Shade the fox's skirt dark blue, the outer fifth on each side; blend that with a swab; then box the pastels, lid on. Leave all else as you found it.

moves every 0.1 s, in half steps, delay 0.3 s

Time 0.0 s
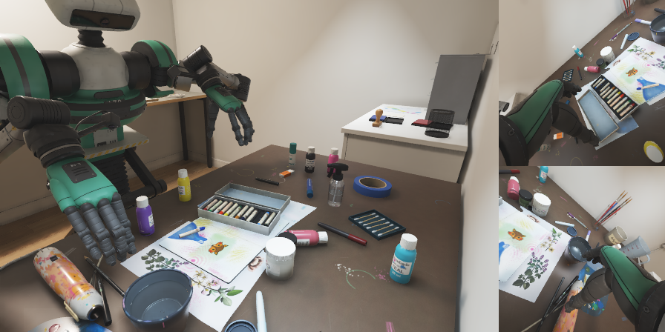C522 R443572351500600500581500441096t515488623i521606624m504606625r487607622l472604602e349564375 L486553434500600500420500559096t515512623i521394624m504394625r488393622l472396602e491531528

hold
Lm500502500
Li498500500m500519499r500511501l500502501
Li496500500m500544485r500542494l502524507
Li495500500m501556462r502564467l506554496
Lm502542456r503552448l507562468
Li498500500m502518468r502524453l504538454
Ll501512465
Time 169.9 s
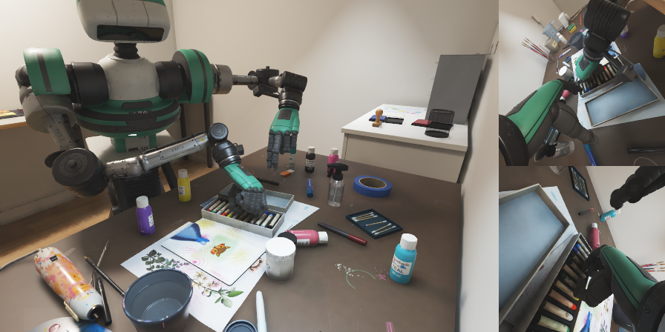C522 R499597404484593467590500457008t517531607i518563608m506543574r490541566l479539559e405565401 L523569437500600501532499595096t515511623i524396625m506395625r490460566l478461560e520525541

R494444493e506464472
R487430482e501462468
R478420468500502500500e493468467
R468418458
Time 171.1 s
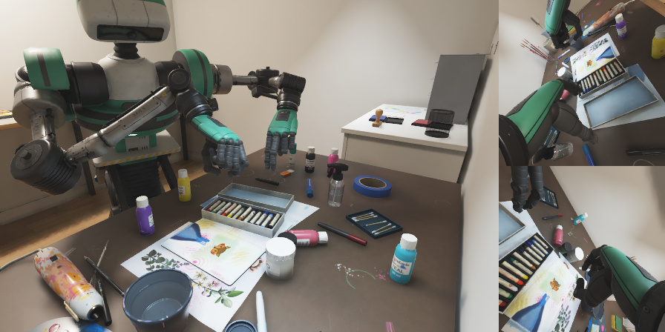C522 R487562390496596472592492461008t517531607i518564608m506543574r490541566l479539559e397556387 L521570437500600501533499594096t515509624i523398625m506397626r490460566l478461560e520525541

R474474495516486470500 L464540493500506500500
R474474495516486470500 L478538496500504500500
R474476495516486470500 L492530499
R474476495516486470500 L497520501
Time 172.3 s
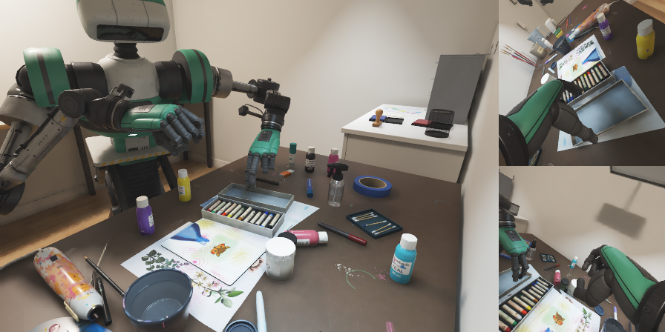C522 R473545388561578512578442477008t517531607i518564608m506543574r490541566l479539559e359571391 L509583435500600501540499592096t515509624i523398625m506397626r490460566l478461560e520536539

R476478495516486470500
R478478496516486470500
R479478494516486470500
R479478494516486470500
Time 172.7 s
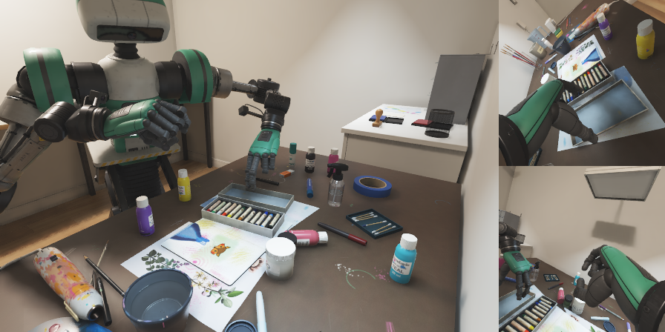C522 R469539387575560527566428478008t517531607i518564608m506543574r490541566l479539559e350574395 L509583435500600501540499592096t515509624i523398625m506397626r490460566l478461560e520536539

R480480497516486470500
R480480497516486470500
R480478497516486470500
R480478497514486469500
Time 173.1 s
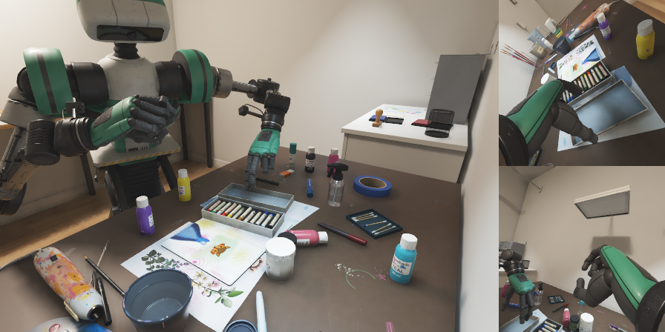C522 R464534386583538540551418475008t517531607i518564608m506543574r490541566l479539559e349580403 L509583435500600501540499592096t515509624i523398625m506397626r490460566l478461560e520536539

R482480497513486471500
R484482496512488474500
R488488498509490482500
R494492500506494489500
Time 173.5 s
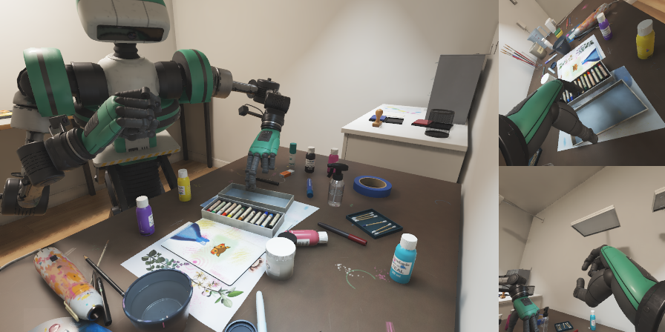C522 R460528386584514552533411470008t517531607i518564608m506543574r490541566l479539559e357586412 L509583435500600501540499592096t515509624i523398625m506397626r490460566l478461560e520536539

R496496499504498495500
R498498499
hold
hold
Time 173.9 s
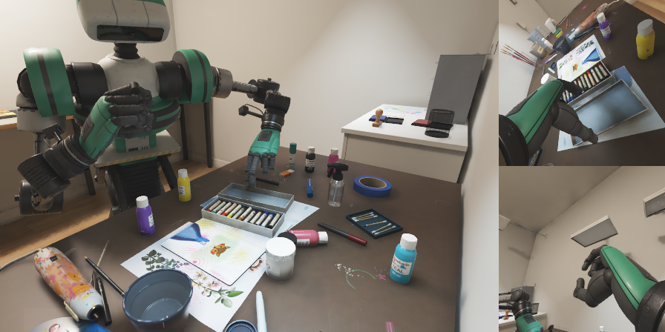C522 R458525386582501557524409466008t517531607i518564608m506543574r490541566l479539559e364589417 L509583435500600501540499592096t515509624i523398625m506397626r490460566l478461560e520536539

hold
Rt501498502i500502503m500500502
Rt501490511i499512513m499500514
Rt500475517i501527517m498515536
Rt499464514i504536512m499547547
Rt498470507i506526505m501560535
Rt498482500i505512500m502543514
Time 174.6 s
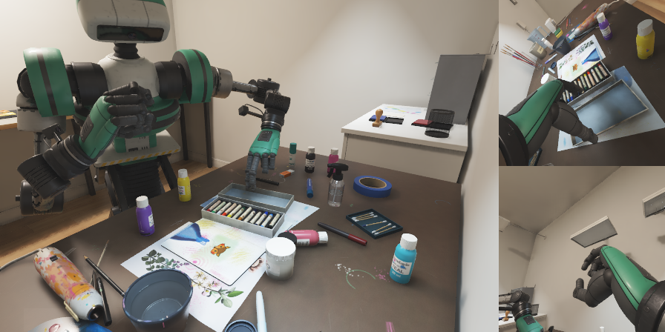C522 R458525385582500557524409465012t518528610i517567613m506543578r490541566l479539559e364589417 L509583435500600501540499592096t515509624i523398625m506397626r490460566l478461560e520536539

Rt498492498i503505499m501524501
hold
Rm500505500
hold
